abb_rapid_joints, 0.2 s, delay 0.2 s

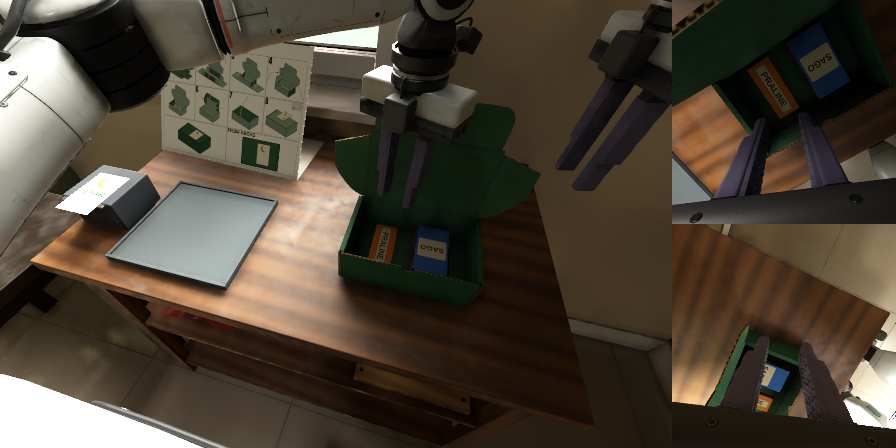R joints 111 27 -96 67 -73 102 -66, 548 -191 237, -2 0 -100, -96 -28 2, 34. L joints 103 12 -91 73 102 -95 37, 511 34 174, 0 0 -100, -40 -91 0, 34. Torso joints 290. Base. Head 17 47. Camera 146 23 479, 65 20 -73, 29 -96 0
T_ROB_R: MoveAbsJ [111.0,27.4,-96.0,66.8,-73.3,101.6,-66.0], vmax, fine, tool0;
T_ROB_R: g_MoveTo 34.0;
T_ROB_L: MoveAbsJ [102.8,12.1,-91.3,72.8,101.7,-94.9,37.2], vmax, fine, tool0;
T_ROB_L: g_MoveTo 34.3;
Set_torso [290.3];
Set_base [0.0,0.0,0.0];
Set_head [16.8,47.0];

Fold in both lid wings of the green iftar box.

T_ROB_R: MoveAbsJ [108.7,12.5,-97.7,42.0,-74.2,102.3,-61.2], vmax, fine, tool0;
T_ROB_L: MoveAbsJ [105.1,18.0,-90.0,75.1,103.6,-98.8,16.9], vmax, fine, tool0;
